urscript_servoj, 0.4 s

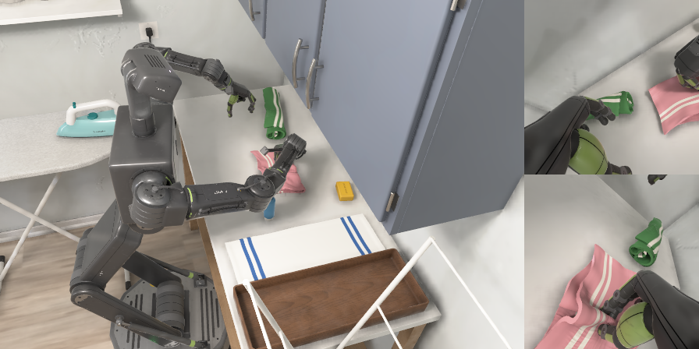R joints 74 -14 -85 47 97 -57 -43, 469 225 20, 0 0 -100, -9 100 0, 8, tips 14 26 125, 24 49 125, 7 50 126, -10 40 66, -21 39 60. L joints 79 103 -69 140 68 -76 61, 334 394 171, -1 0 -100, -94 -35 1, 71, tips 15 -4 124, 23 -89 126, 7 -90 125, -10 -40 66, -21 -39 59. Torso joints 424. Base. Camera 188 -1082 1228, 12 72 -68, 99 -13 4
servoj([1.2976, -0.2398, -1.4807, 0.8189, 1.6933, -0.9896, -0.7502]) # right
rq_move(233) # right
set_thumb([0.014, 0.026, 0.125]) # right
set_index([0.024, 0.049, 0.125]) # right
set_middle([0.007, 0.050, 0.126]) # right
set_ring([-0.010, 0.040, 0.066]) # right
set_little([-0.021, 0.039, 0.060]) # right
servoj([1.3738, 1.8004, -1.1957, 2.4420, 1.1897, -1.3197, 1.0570]) # left
rq_move(67) # left
set_thumb([0.015, -0.004, 0.124]) # left
set_index([0.023, -0.089, 0.126]) # left
set_middle([0.007, -0.090, 0.125]) # left
set_ring([-0.010, -0.040, 0.066]) # left
set_little([-0.021, -0.039, 0.059]) # left
set_torso([0.424])
set_base([0.000, 0.000, 0.0000])

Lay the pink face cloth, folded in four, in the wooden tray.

servoj([1.3186, -0.2261, -1.4693, 0.8533, 1.6912, -1.0069, -0.7211]) # right
rq_move(255) # right
set_thumb([0.020, 0.071, 0.105]) # right
set_index([0.018, 0.031, 0.115]) # right
set_middle([0.005, 0.033, 0.114]) # right
set_ring([-0.010, 0.040, 0.063]) # right
set_little([-0.020, 0.039, 0.056]) # right
servoj([1.3746, 1.8012, -1.1947, 2.4443, 1.1904, -1.3211, 1.0581]) # left
set_thumb([0.015, -0.003, 0.124]) # left
set_ring([-0.010, -0.041, 0.066]) # left
set_base([0.000, 0.000, 0.0004])
